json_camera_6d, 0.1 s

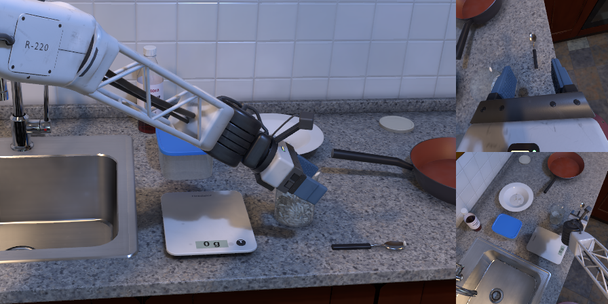R 151 56 1313, 81 47 35, 11 46 -88, 64. Camera 1694, 4 -89 -46
{"arm": {"position": [0.151, 0.056, 1.313], "rotation": [0.579, -0.748, -0.325, 0.107, 0.465, -0.879], "gripper": 0.064}}

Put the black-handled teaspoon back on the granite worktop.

{"done": true}
